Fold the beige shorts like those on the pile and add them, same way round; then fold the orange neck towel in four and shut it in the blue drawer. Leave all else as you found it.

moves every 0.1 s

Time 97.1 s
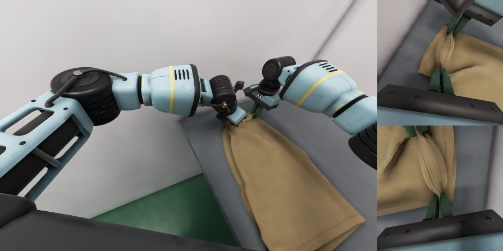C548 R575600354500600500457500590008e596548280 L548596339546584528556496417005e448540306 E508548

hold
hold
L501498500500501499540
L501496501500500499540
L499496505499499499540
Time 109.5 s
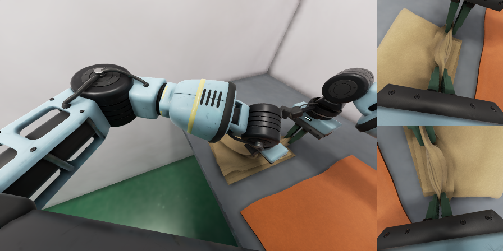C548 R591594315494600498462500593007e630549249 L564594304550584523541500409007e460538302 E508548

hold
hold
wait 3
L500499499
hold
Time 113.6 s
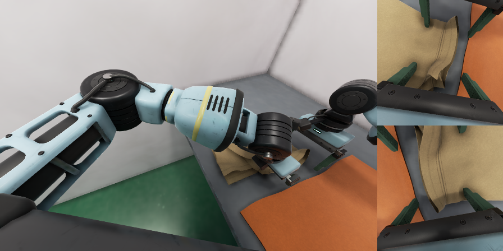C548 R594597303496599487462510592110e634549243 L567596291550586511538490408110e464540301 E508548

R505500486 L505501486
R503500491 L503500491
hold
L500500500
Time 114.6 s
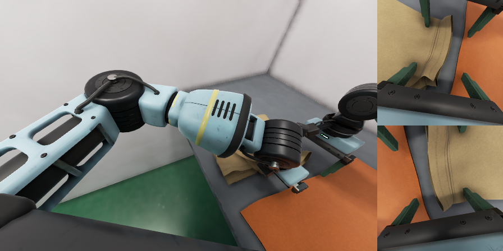C548 R596596299496599487462511592102e636549239 L568595287551585511538489408108e466539300 E508548

R500484503501500498460 L499485502501500499460
R499483504501500498469 L497484503500500499463
R498484507501500497500 L495483506500500498500
R497484510502499496500 L494482509501500498500
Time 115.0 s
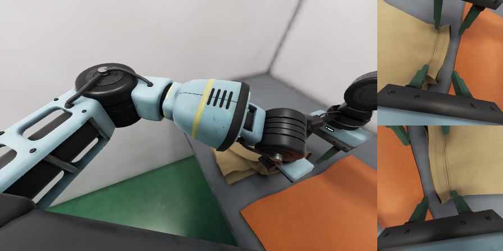C548 R595590301499599488463511592056e635546242 L567589289553584512537489408056e463536301 E508548

R495484513502499495500 L492484511501500498500
R494485516502500494500 L489486514
R492488521503499493500e488488521 L486488518500500498500e481493505
R491490525503499492500e485484524 L483490522501500498500
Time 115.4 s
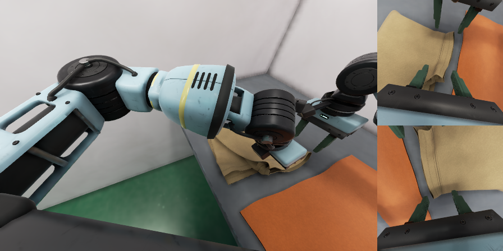C548 R593584307508599492462510592056e631543249 L562582295555583513537489408056e456533303 E508548

R489492528504499491500e482484526 L480493525501500498500
R488495532504499491500e479483527 L478495528501500498500
R487498535504499491500e475486529 L477498530500500498500
R486500537504499490500e471492531 L475501533500500498500
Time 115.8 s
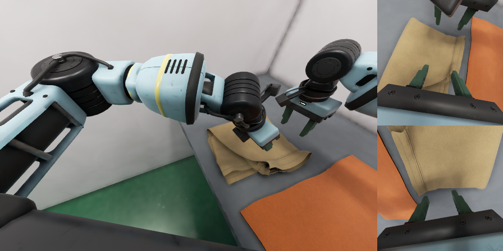C548 R587581323523597498463511592056e618535264 L552580308558581514537489408056e441534306 E508548

R485503538504499491500e469496530 L474504534501499498500
R485505538504499491500 L474505533
R485506537504499492500 L474506532501500499500
R485508534504499492500 L475509531500500499500
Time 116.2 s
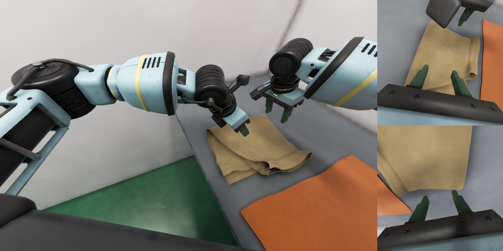C548 R582583337534594502463511592056e607535273 L542582321559579515537490408056e433537306 E508548

R487507531503499493500 L478508528500500498500
R489507527503499494500 L482507523
R494504516 L489504514
R498502505501499499500
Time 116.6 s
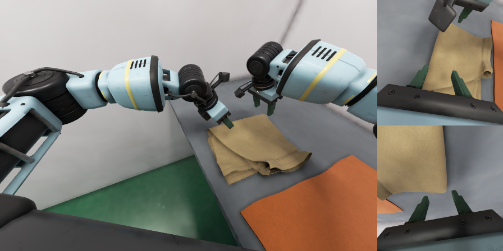C548 R577585348541591506463511592056e596536280 L535585331561578515537489408056e426541306 E508548

hold
hold
hold
hold
R499500500
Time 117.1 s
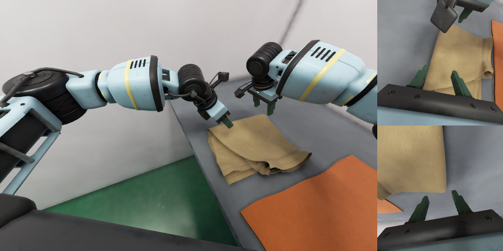C548 R577585348541591506463511592056e596536280 L535585331560578515537489408056e426541306 E508548

R499500501
hold
hold
hold
R501505499500500500504 L499505501500500500504
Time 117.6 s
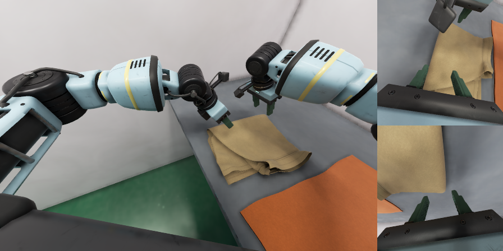C548 R577585348541591506463511592056e596536280 L535585331560578515537489408056e426541306 E508548

R500511499 L499511501
R500517500499500500500 L498517502
R500519500 L498519502
R500519500e499506501 L497520502
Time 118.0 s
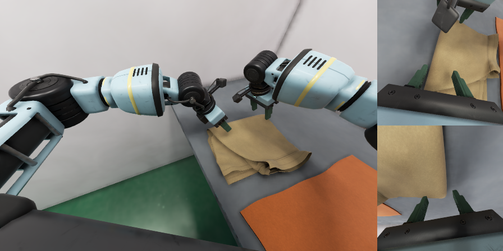C548 R577591348541591505463511592060e596539280 L534591332560578515537489408060e425544306 E508548

R500518500 L498519502
R500515500500500500500 L499516502
R501514499 L499514501499500500500
R500508500 L499508501
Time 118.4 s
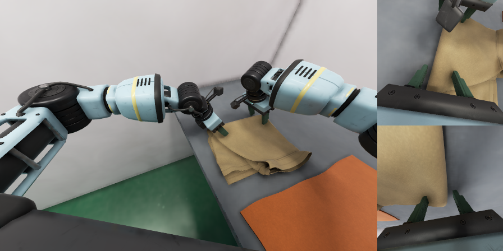C548 R577598348542591505463512592060e595542281 L533598332560578515537489408060e425548306 E508548

R500503500
hold
hold
hold
R501502500 L501502500
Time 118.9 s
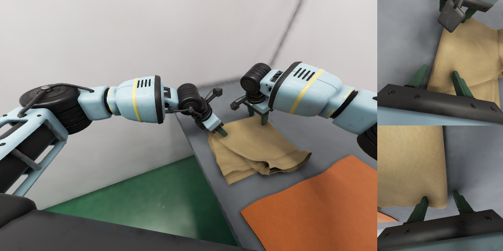C548 R577599348542591505463512592060e595543281 L533599332561578514537488408060e425549305 E508548

R502503500 L502502500
R502504500 L502503500
R502503500 L502502501
R501503500 L502503501
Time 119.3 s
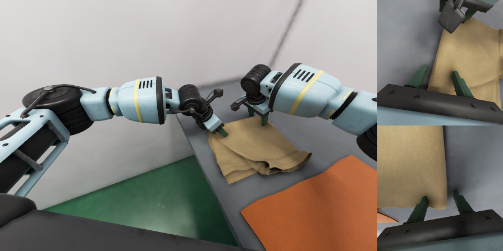C548 R578600348542591505463512592060e596543281 L534600333561578514537488408060e426549306 E508548

hold
R501503500 L501502500
L501502501
R502504501
L502502501
hold
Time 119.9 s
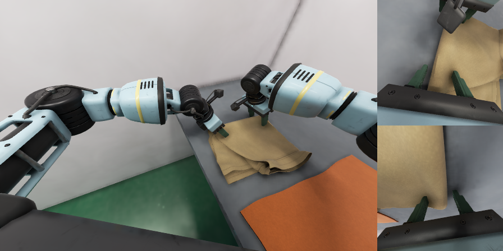C548 R578600348541591505463512592060e596543281 L535600333561578514537488408060e427550306 E508548

L501503501
hold
hold
R502504499499500499490 L501502499499500500490
R503504498498500499500 L502502498
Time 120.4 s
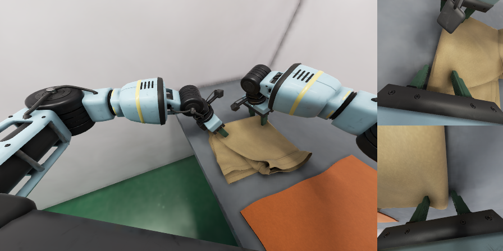C548 R578600348542591504463513592050e596543281 L535600332561578513537487408050e427550306 E508548

R502504498 L502502499499500500500
hold
hold
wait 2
R502504498498500499490 L501503499499500500490
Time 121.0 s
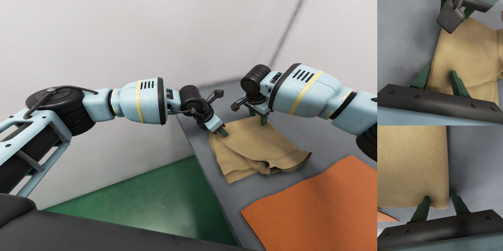C548 R578600348542591504463513592050e596543281 L535600332561578513537486408050e427550306 E508548

R503504496496500499500 L502503498498500499500
R502504497497500499500 L501502499
R501504499499500499497
L500503500
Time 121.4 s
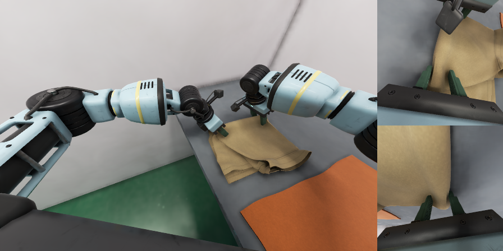C548 R578600347544590502463516591038e595543281 L535600331562577511537484408041e426551306 E508548

hold
hold
hold
R502504498497500500490 L501503499497500500490
R502504497495500499500 L501503498496500499500
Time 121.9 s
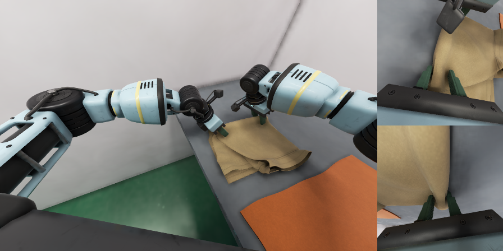C548 R579600346544590500463519591029e595543281 L535600331563577510537481409033e426551306 E508548

L501503498497500499500
R501504498
L500503500499500501497
hold
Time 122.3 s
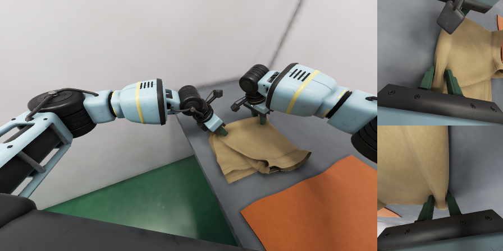C548 R579600346545589498463520591029e594543282 L536600331564577508537479409030e426552305 E508548

R501504499
hold
R500500500500500500500 L500500500500500500500
hold
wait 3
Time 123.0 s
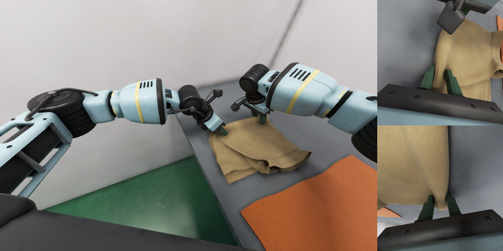C548 R579600346545590499463520591029e594543281 L536600331564576508537479409029e426552305 E508548

R501502500499500500491 L501502500500500500491
R501502499498500499500 L501502499498500500500
R501502497496500498500 L501502497496500499500
hold
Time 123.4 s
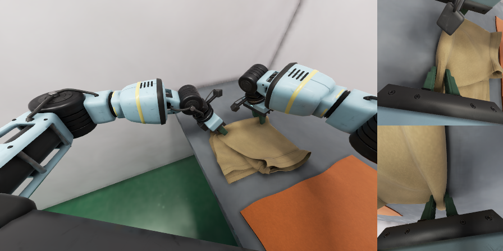C548 R579600346546589496463523590021e593543282 L536600330565576506536476410021e426553305 E508548

L500502499498500500500
hold
hold
R501502498499500500490 L501503498500500500490
